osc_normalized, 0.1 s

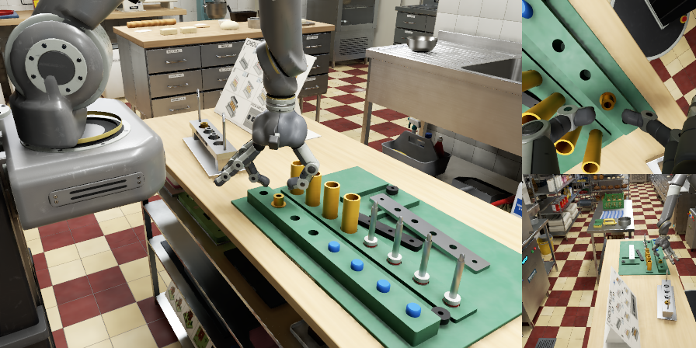R 454 79 926, -1 1 -100, -73 68 1, 37, tips 0 -32 158, 30 125 157, 0 29 160, -30 124 157. Base. Camera -19 -650 1375, 46 78 -44, 86 -51 0

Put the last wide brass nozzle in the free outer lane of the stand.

[-0.001, 0.000, -0.022, 0.000, 0.000, 0.000, 0.51, 0.000, 0.000, 0.000, 0.000, 0.000, 0.000, 0.000, 0.000, 0.000, 0.000, 0.000, 0.000, 0.000, 0.000, 0.000]
